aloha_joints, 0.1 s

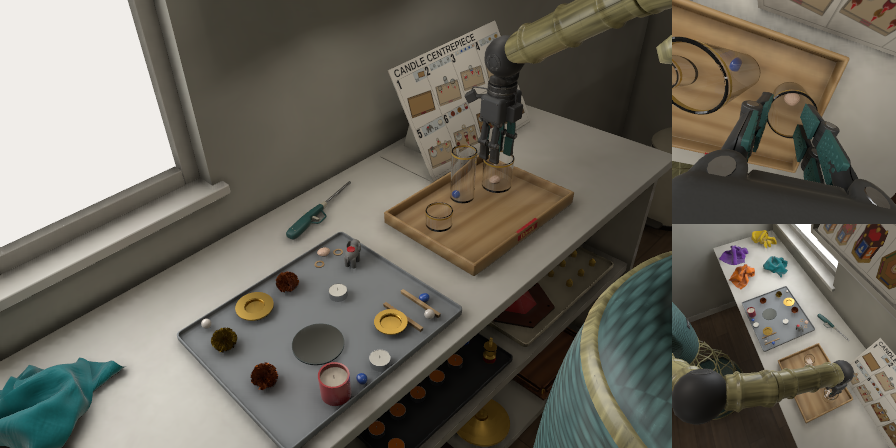R joints 139 43 4 86 -43 -55 0, 757 -594 113, 0 0 -100, 1 -100 0, 39. Torso joints 605. Base. Camera 4 439 876, 64 -46 -61, -63 -77 -8
[2.434, 0.747, 0.071, 1.508, -0.754, -0.953, -0.003, 0.35, 0.605, 0.000, 0.000, 0.000]

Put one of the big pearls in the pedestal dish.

[2.481, 0.729, 0.065, 1.512, -0.736, -0.992, -0.003, 0.35, 0.605, 0.000, 0.000, 0.000]
